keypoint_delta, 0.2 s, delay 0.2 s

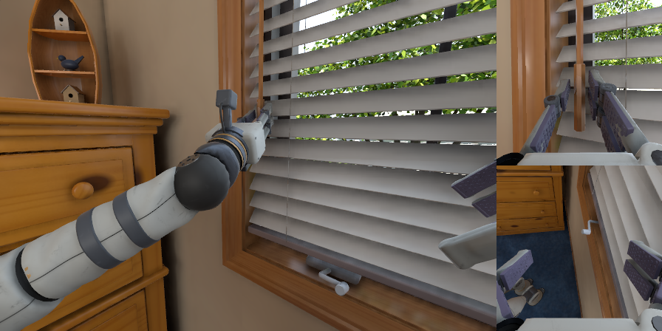R 206 90 199, -38 73 57, 75 -12 65, 120. L 22 -25 457, 34 -39 85, 93 0 -37, 26. Camera 1220, 0 17 99, 100 0 0

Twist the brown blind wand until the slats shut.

R500500500497501497504499503 L466500520555500449571500475
